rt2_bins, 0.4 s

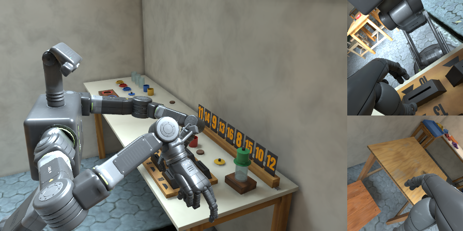R 426 -505 290, 1 1 -100, 57 -82 0, 96, tips 15 -12 123, 24 105 124, 6 106 125, -10 40 66, -22 39 60. L 446 -2 97, -2 2 -100, 97 23 -2, 49, tips 15 -15 125, 24 -79 126, 6 -78 125, -10 -41 64, -22 -39 59. Base. Camera 237 -1158 850, 18 90 -40, 98 -19 -1

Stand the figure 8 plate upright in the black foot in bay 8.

0 128 128 128 128 128 128 0 128 128 128 128 128 128 128 128 128 128 128 128 128 128 128 128 128 128 128 128 128 126 128 128 128 128 128 128 128 128 128 128 129 128 129 128 129 129 128 129
